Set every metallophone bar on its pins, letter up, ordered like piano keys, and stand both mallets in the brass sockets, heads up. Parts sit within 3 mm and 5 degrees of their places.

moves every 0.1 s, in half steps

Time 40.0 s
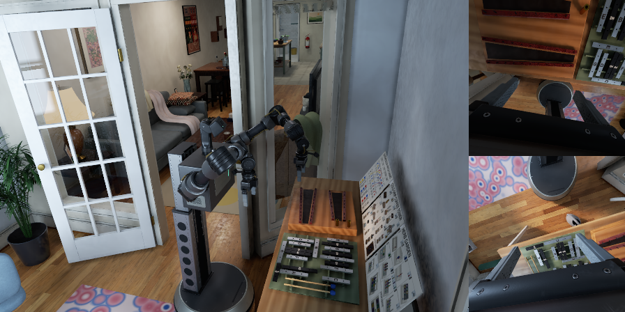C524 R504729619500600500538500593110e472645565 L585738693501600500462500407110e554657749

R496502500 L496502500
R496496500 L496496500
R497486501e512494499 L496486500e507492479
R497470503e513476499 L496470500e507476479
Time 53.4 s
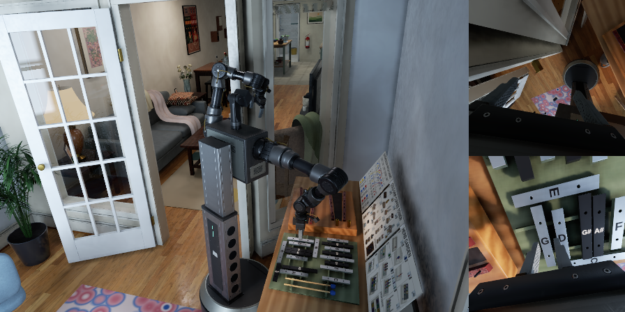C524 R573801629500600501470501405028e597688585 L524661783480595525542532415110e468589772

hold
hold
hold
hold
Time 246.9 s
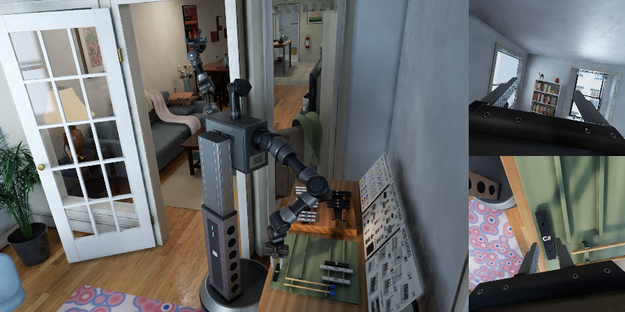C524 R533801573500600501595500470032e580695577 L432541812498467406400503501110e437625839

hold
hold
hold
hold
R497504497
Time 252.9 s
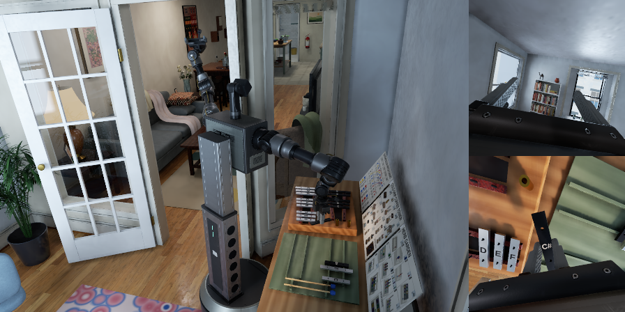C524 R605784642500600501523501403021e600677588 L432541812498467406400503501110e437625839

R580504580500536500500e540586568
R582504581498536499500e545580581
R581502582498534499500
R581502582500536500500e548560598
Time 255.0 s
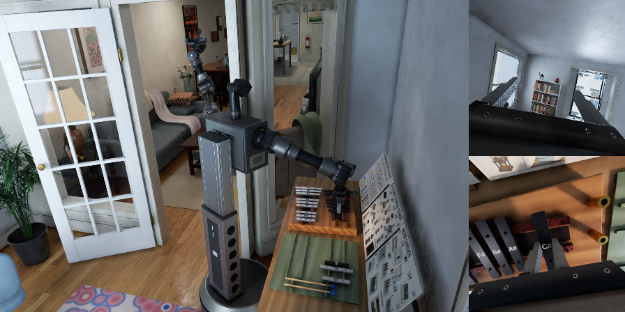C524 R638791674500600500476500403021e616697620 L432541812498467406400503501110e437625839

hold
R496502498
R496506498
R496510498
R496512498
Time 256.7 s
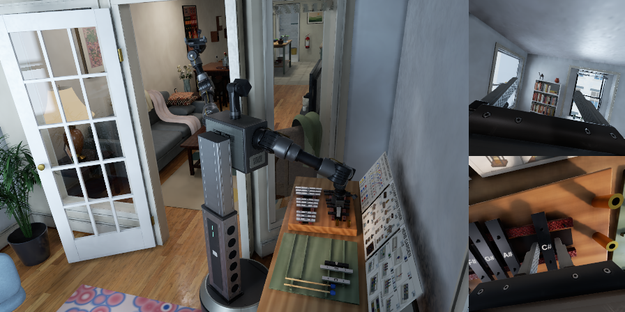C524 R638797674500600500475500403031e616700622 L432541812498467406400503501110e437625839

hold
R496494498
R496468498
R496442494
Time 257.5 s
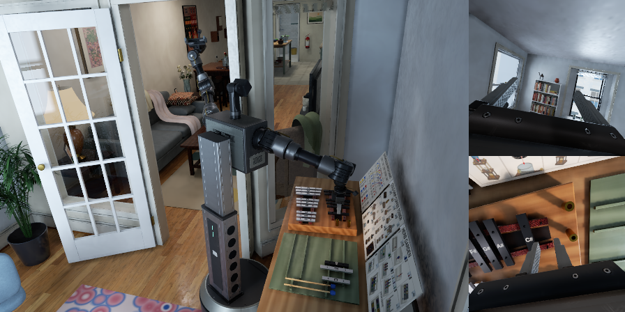C524 R634785661500600500475500403028e613691609 L432541813498467406400503501110e437625839

R466504384500502500500
R468506385500502500500
R467506387
R465506388500502500500
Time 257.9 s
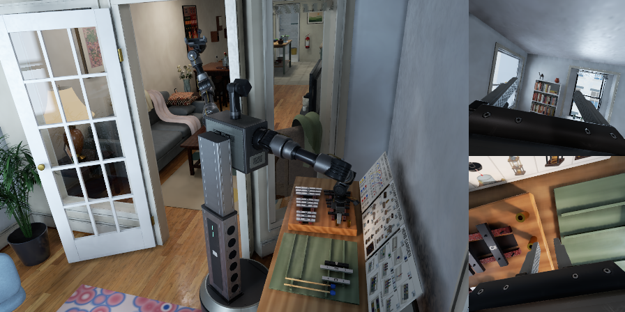C524 R628786639500600500474500404028e605681594 L432541812498467406400503501110e437625839

R466504386
R466504386501502498500
R466506384
R466506386500502500500
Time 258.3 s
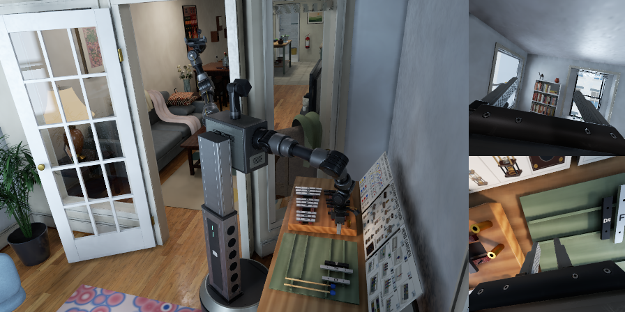C524 R621786616501600500473500404028e597668584 L432541812498467406400503501110e437625839

R466506386500502500500
R467504389501502498504
R466504386501502498500
R467508389
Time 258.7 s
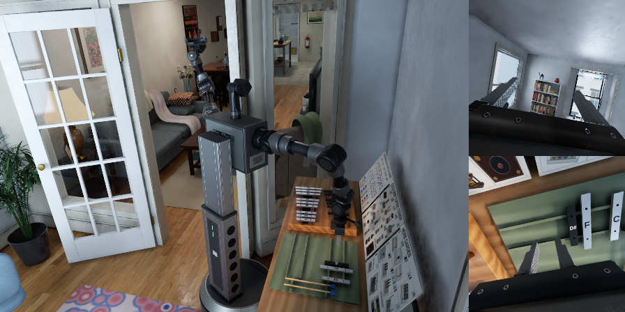C524 R615787594501600500471500404032e593659581 L432541812498467406400503501110e437625839

R469530398500502500500
R474552416
R483568451500502500500
R492566479
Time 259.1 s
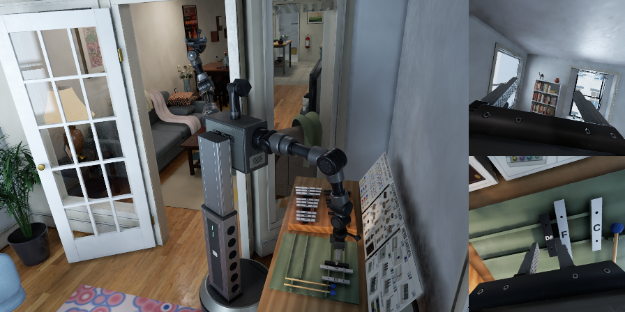C524 R611797580501600500470500405032e594664581 L432541812498467406400503501110e437625839

R497546497
hold
hold
hold
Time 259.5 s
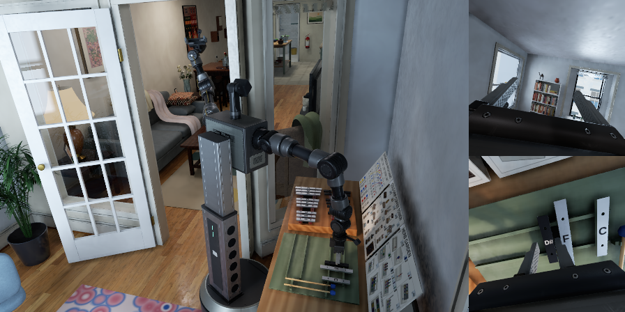C524 R611800580501600500470500405032e595669582 L432541812498467406400503501110e437625839

hold
R490506498500500500496
R484512497499500502500
R486518498
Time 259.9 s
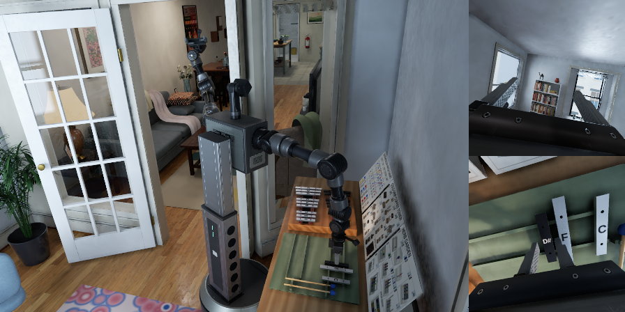C524 R609802580500600500470500405032e595670582 L433541812498467406400503501110e437625839

R494522499
R497524501
R497524501
R498522499
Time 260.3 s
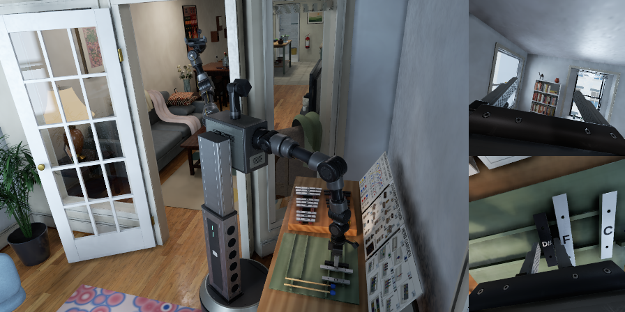C524 R609806580500600500470500405028e595674583 L432541812498467406400503501110e437625839

R496520498
R496516498
R496514498
hold
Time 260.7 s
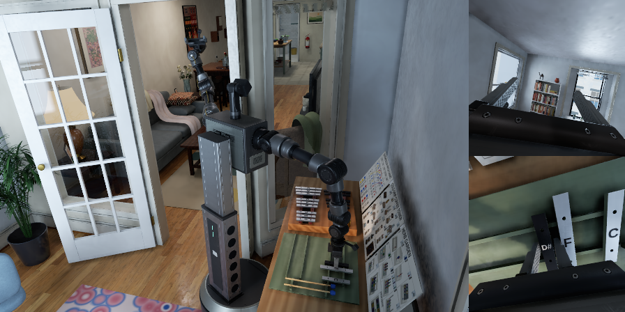C524 R609809580500600500470500405028e596677584 L432541812498467406400503501110e437625839

hold
R498502499
R498502499500500500484
hold
hold
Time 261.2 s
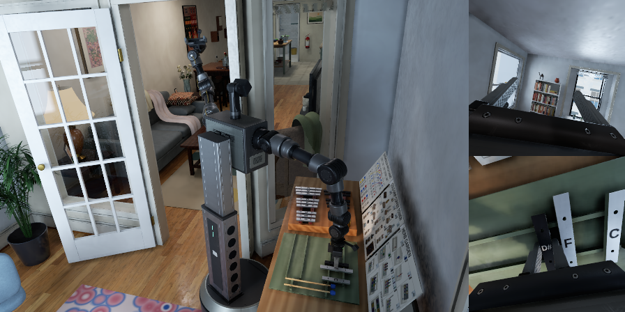C524 R609809580500600500470500405021e596677584 L432541812498467406400503501110e437625839

hold
R496486498
R496456498
R498424499
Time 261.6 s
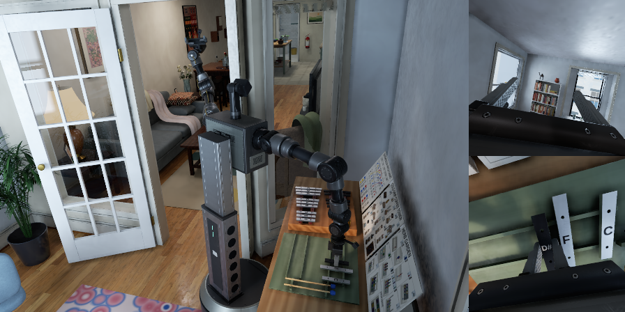C524 R609803580500600499470499405021e595674583 L433541812498467406400503501110e437625839

R499400502
R505402524e479416484
R514424557502498501500e483444490
R523454587e495480498
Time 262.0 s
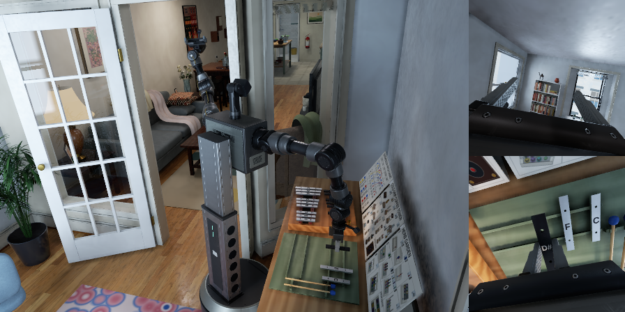C524 R611786587500600500471500404021e591657580 L432541812498467406400503501110e437625839

R529480601e507516503
R532496609500498500500e517542510
R533502611e527554519
R530502610500496500500
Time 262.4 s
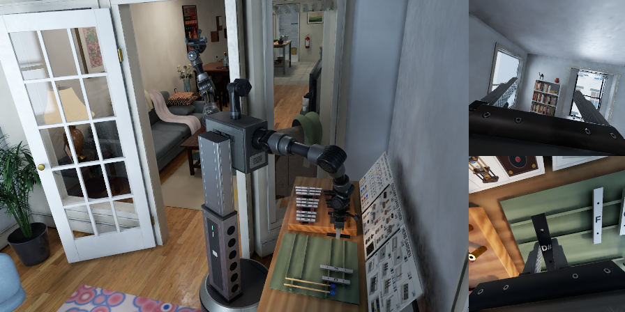C524 R618784609500600500472500404021e593661581 L433541812498467406400503501110e437625839

R530502610
R532502611
R532502611500498500500
R532502611
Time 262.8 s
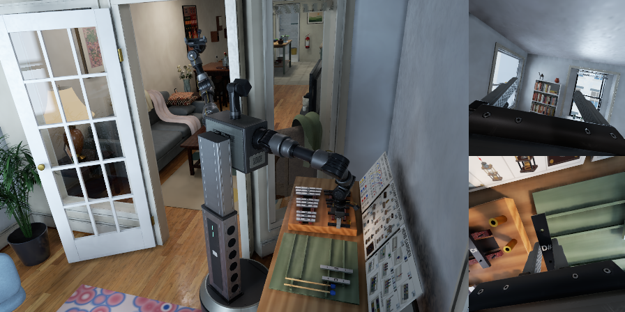C524 R625784630500600500473500404021e599672587 L432541812498467406400503501110e437625839

R532502611500498500500
R532502611500498500500
R532502611
R530510605501498498500
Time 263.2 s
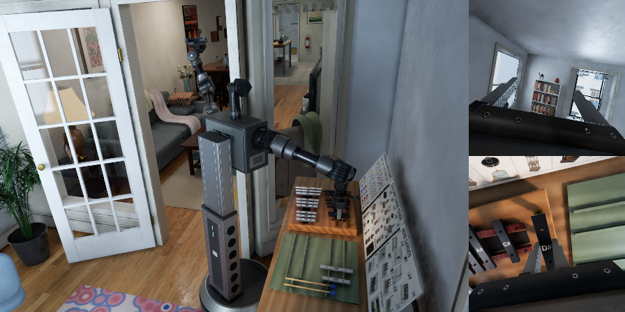C524 R632785652500600500474500403021e608685599 L432541812498467406400503501110e437625839

R527522596
R518536572500498500500
R510544542
R502538514
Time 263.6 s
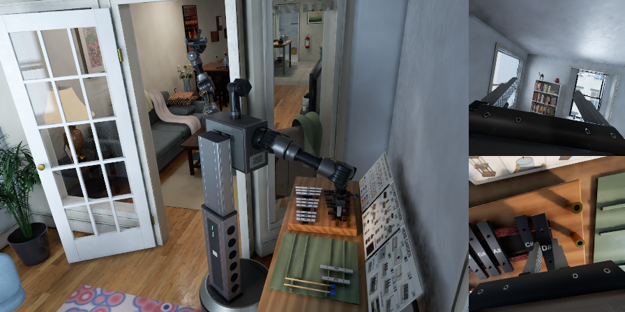C524 R636792665499600500475500403021e613695612 L433541813498467406400503501110e437625839

R497522501
hold
R497500497
hold
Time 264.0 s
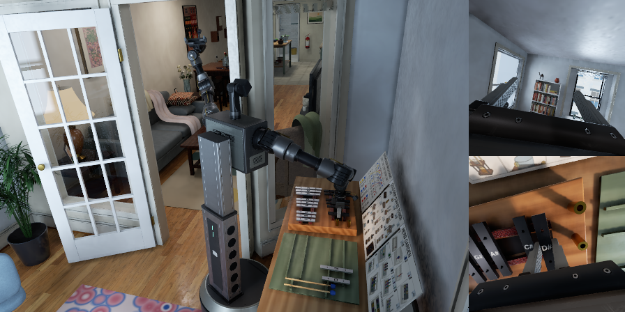C524 R636793665500600500475500403021e613696613 L432541812498467406400503501110e437625839

hold
hold
R496504498
R496508498
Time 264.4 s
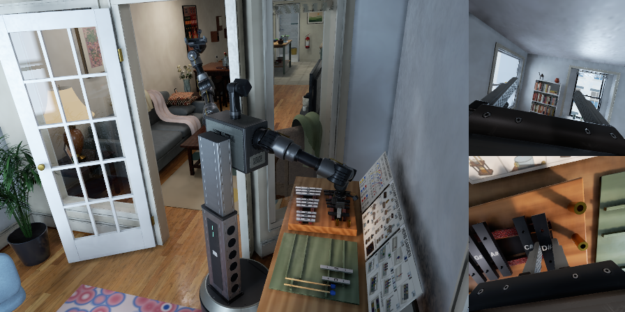C524 R636793665500600500475500403021e613696613 L432541812498467406400503501110e437625839

R496512500499500497500
R496512500
R496512500
R498512499
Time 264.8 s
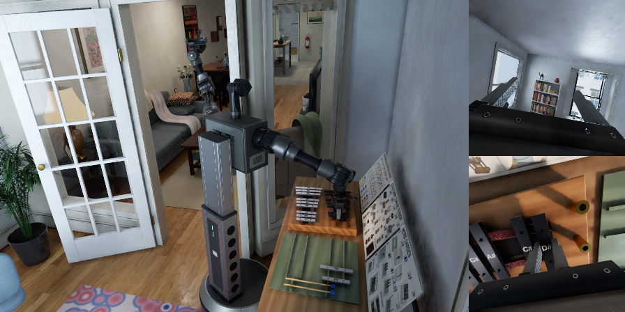C524 R636796665501600500475500403021e613698613 L432541812498467406400503501110e437625839

R498512499
R498514499
R496512498
R496508498
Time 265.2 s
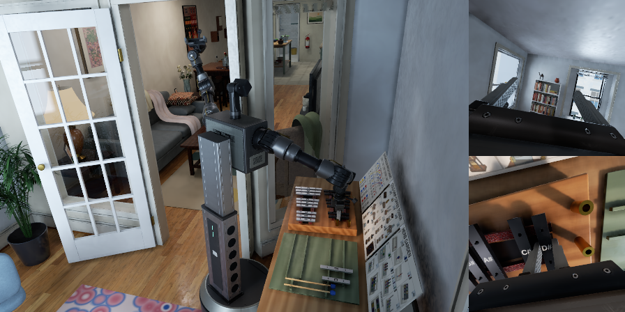C524 R636798665500600500475500403021e612699614 L432541812498467406400503501110e437625839

hold
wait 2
R498504499500500500510
R498504499500500500507
hold
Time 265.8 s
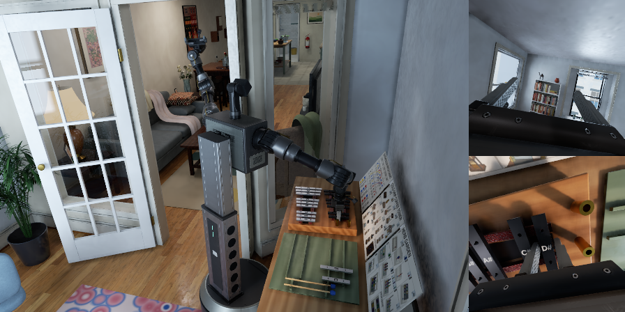C524 R636798665500600500475500403031e612699614 L432541812498467406400503501110e437625839

hold
R496492498
R496466498
R495440491
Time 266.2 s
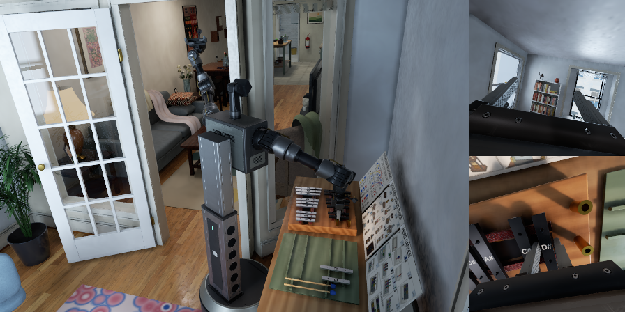C524 R635796665500600500475500403028e613698613 L433541812498467406400503501110e437625839

R489434466
R479446434
R470470405
R466492390500502500500
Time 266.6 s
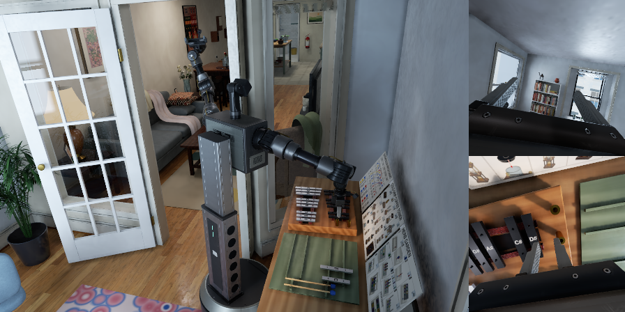C524 R632785655501600499475500403028e609688602 L432541813498467406400503501110e437625839

R464504385
R464506385502502501500
R464506385502502501500
R464504385
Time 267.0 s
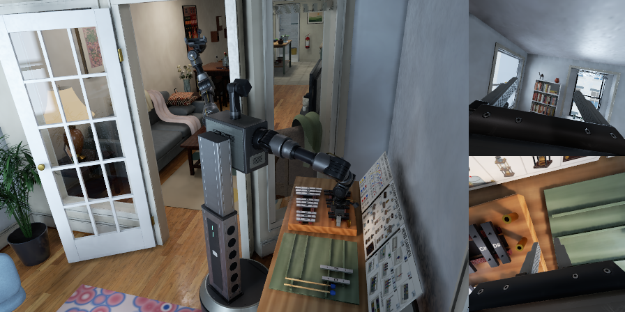C524 R626786632500600500474500403028e601675589 L433541812498467406400503501110e437625839

R462504384500502500500
R464504385500502500500
R464506385
R464506385500502500500
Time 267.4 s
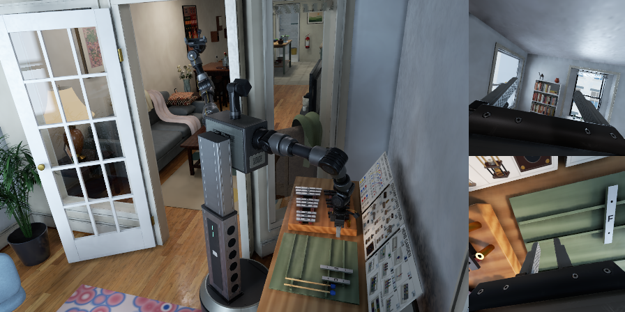C524 R619786610500600500473500404028e595663583 L432541812498467406400503501110e437625839

R463506387
R464506385501502498504e485480489
R462506384e485488489
R464510390501502498500
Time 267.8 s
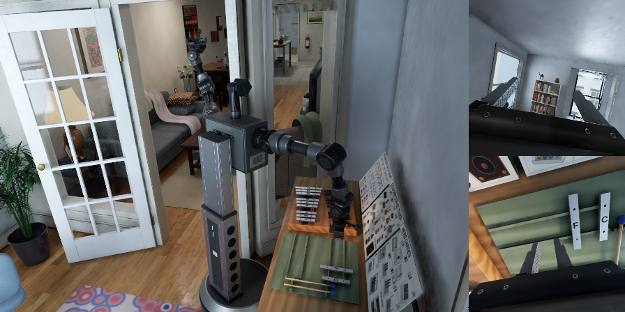C524 R612787587500600500471500404032e592657580 L432541812498467406400503501110e437625839

R466530399500502500500
R473552418
R484568453
R492566479
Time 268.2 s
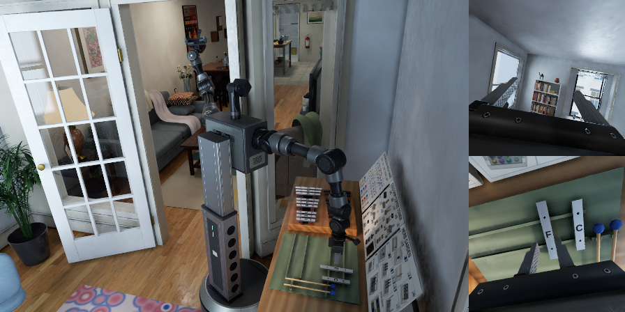C524 R607795571500600500471500404032e593664581 L432541812498467406400503501110e437625839

R495544496
hold
hold
hold
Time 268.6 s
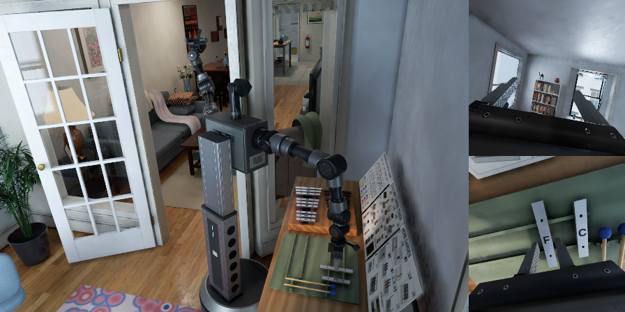C524 R606801571500600500471500404032e594670582 L432541812498467406400503501110e437625839

R498504499
R500516500
R500526500
R498530499500502500500
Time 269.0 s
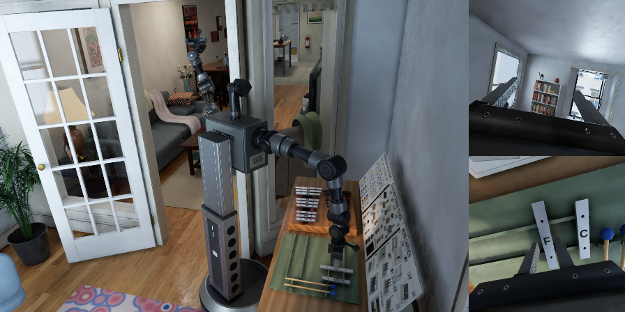C524 R607803571500600500471500404032e594672582 L432541812498467406400503501110e437625839

R496524498
R496522498
R496520500
R498518499
